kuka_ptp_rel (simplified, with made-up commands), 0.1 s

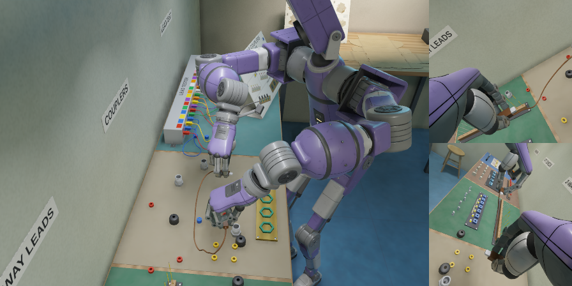R joints 117 13 -78 90 66 -73 39, 546 108 274, 2 0 -100, 79 62 2, 8, tips 15 35 124, 24 57 125, 7 58 125, -10 43 56. L joints 142 44 -121 63 127 -53 -25, 657 277 293, 1 -1 -100, -84 55 -1, 8, tips 15 -35 124, 24 -58 125, 6 -58 126, -10 -43 55. Torso joints 430. Base. Camera 991 750 966, -43 -67 -60, -84 55 -1

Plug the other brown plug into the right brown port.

R: PTP_REL {A1 1.16, A2 1.71, A3 0.45, A4 1.33, A5 -0.15, A6 -2.26, A7 3.10}
R: GRIP(0.0)
L: PTP_REL {A1 1.30, A2 0.80, A3 0.64, A4 1.34, A5 -3.00, A6 -0.93, A7 4.42}
L: GRIP(0.0)
